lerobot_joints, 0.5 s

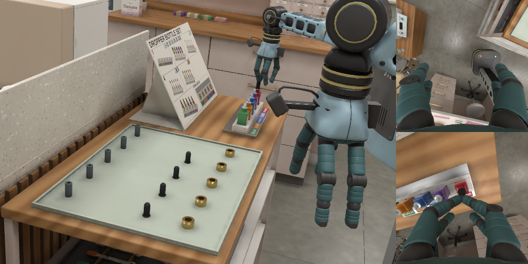R joints 103 113 -96 70 -97 93 -96, 193 -726 989, 1 -1 -100, -61 -79 0, 0, tips 19 -7 130, 19 7 130, -19 22 131, -19 -23 131. L joints 162 85 -134 112 -74 114 -62, 356 406 1161, 0 0 -100, 0 -100 0, 112, tips 19 66 131, 19 -66 131, -19 -66 131, -19 66 131. Torso joints 726. Base. Camera 585 973 1459, -10 -92 -38, -99 6 10
{"right_j1.pos": 103.3, "right_j2.pos": 113.4, "right_j3.pos": -96.4, "right_j4.pos": 70.0, "right_j5.pos": -96.7, "right_j6.pos": 93.0, "right_j7.pos": -95.6, "right_grip.pos": 0, "right_thumb_x.pos": 18.6, "right_thumb_y.pos": -6.9, "right_thumb_z.pos": 130.4, "right_index_x.pos": 18.6, "right_index_y.pos": 7.2, "right_index_z.pos": 130.2, "right_middle_x.pos": -18.6, "right_middle_y.pos": 22.4, "right_middle_z.pos": 131.2, "right_ring_x.pos": -18.6, "right_ring_y.pos": -22.9, "right_ring_z.pos": 131.5, "left_j1.pos": 162.2, "left_j2.pos": 85.1, "left_j3.pos": -133.6, "left_j4.pos": 111.8, "left_j5.pos": -73.9, "left_j6.pos": 114.5, "left_j7.pos": -62.0, "left_grip.pos": 100, "left_thumb_x.pos": 18.6, "left_thumb_y.pos": 66.1, "left_thumb_z.pos": 131.0, "left_index_x.pos": 18.6, "left_index_y.pos": -66.1, "left_index_z.pos": 131.0, "left_middle_x.pos": -18.6, "left_middle_y.pos": -66.1, "left_middle_z.pos": 131.0, "left_ring_x.pos": -18.6, "left_ring_y.pos": 66.1, "left_ring_z.pos": 131.0, "t1.pos": 725.7, "forward.pos": 0.0, "left.pos": 0.0, "turn_left.pos": 0.0}

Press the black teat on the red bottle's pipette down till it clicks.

{"right_j1.pos": 102.2, "right_j2.pos": 105.7, "right_j3.pos": -96.0, "right_j4.pos": 59.5, "right_j5.pos": -95.6, "right_j6.pos": 93.4, "right_j7.pos": -98.4, "right_grip.pos": 0, "right_thumb_x.pos": 18.6, "right_thumb_y.pos": -6.5, "right_thumb_z.pos": 130.9, "right_index_x.pos": 18.6, "right_index_y.pos": 6.6, "right_index_z.pos": 129.9, "right_middle_x.pos": -18.6, "right_middle_y.pos": 22.9, "right_middle_z.pos": 131.7, "right_ring_x.pos": -18.6, "right_ring_y.pos": -22.9, "right_ring_z.pos": 130.7, "left_j1.pos": 162.2, "left_j2.pos": 85.0, "left_j3.pos": -133.5, "left_j4.pos": 111.7, "left_j5.pos": -73.8, "left_j6.pos": 114.4, "left_j7.pos": -62.0, "left_grip.pos": 100, "left_thumb_x.pos": 18.6, "left_thumb_y.pos": 66.1, "left_thumb_z.pos": 131.0, "left_index_x.pos": 18.6, "left_index_y.pos": -66.1, "left_index_z.pos": 131.0, "left_middle_x.pos": -18.6, "left_middle_y.pos": -66.1, "left_middle_z.pos": 131.0, "left_ring_x.pos": -18.6, "left_ring_y.pos": 66.1, "left_ring_z.pos": 131.0, "t1.pos": 725.6, "forward.pos": 0.0, "left.pos": 0.1, "turn_left.pos": 0.0}
